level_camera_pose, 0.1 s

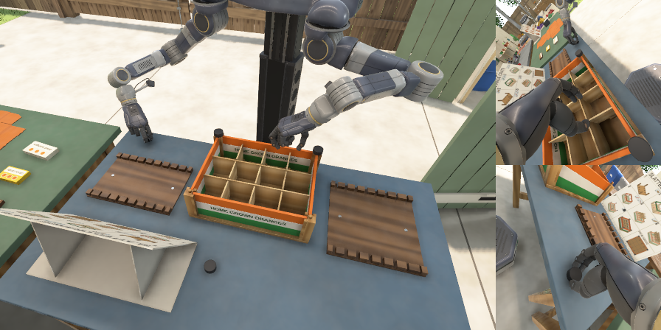R -403 729 842, 0 100 -1, 51 -1 -86, 25, tips 15 26 124, 25 66 125, 5 65 125, -10 41 58, -21 41 52. L 134 572 623, 0 100 0, 97 0 -25, 47, tips 15 -16 124, 24 -78 125, 6 -78 125, -10 -40 66, -21 -39 59. Base. Camera 749, 1 73 69, 100 -1 0
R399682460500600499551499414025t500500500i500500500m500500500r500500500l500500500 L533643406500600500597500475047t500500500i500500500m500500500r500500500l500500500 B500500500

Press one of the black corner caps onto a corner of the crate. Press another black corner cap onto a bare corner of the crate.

R399677461500600499551499414010t505537484i496480492m500482492r499500499l500501498
